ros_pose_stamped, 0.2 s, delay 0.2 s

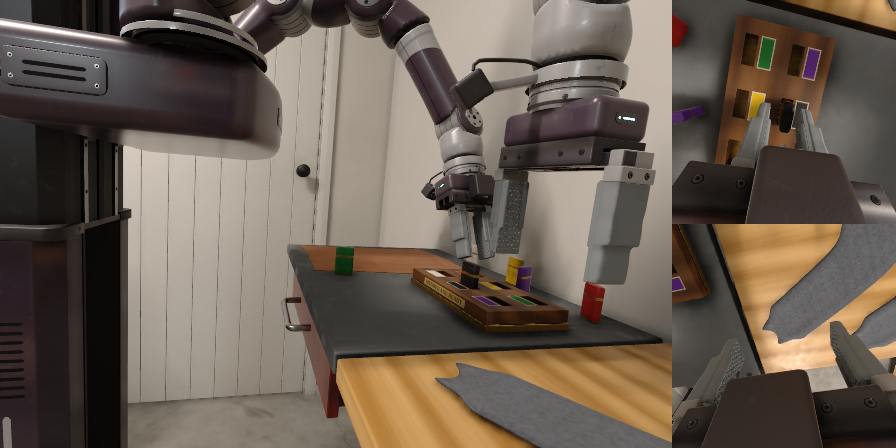R 375 -315 931, 0 0 -100, 0 -100 0, 94. L 467 -90 887, 1 -38 -92, -100 -3 0, 30. Base. Camera 122 -559 978, 23 97 -12, 97 -23 7
right_pose: {position: {x: 0.3745, y: -0.3153, z: 0.9314}, orientation: {x: -1.000, y: 0.000, z: 0.001, w: 0.000}}
right_gripper: {position: 0.0940}
left_pose: {position: {x: 0.4675, y: -0.0899, z: 0.8871}, orientation: {x: 0.704, y: -0.684, z: 0.138, w: 0.136}}
left_gripper: {position: 0.0299}
base: {forward: 0.0000, left: 0.0000, turn_left: 0.000}

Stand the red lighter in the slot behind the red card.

right_pose: {position: {x: 0.3746, y: -0.3154, z: 0.9314}, orientation: {x: -1.000, y: 0.000, z: 0.001, w: -0.001}}
left_pose: {position: {x: 0.5008, y: -0.1105, z: 0.9023}, orientation: {x: 0.784, y: -0.587, z: 0.158, w: 0.124}}
left_gripper: {position: 0.0559}
